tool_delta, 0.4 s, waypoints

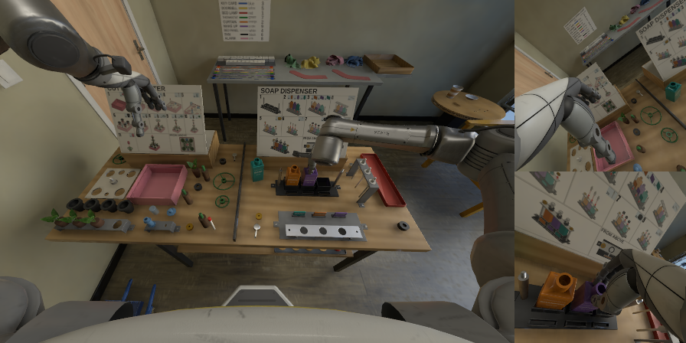R 231 554 480, 1 100 2, 36 -2 93, 18, tips 16 33 133, 25 65 135, 8 67 135, -11 46 60. L -284 263 409, 0 100 0, 0 0 -100, 104, tips 9 10 133, 25 -112 135, 6 -113 135, -11 -113 131. Base. Head 0 50. Camera 688, 0 77 64, 100 0 0

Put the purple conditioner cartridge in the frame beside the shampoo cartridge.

R498501499499499500485t503530489i497487495m498486494r500499500 L501498500500500500500 B500500500 E500500
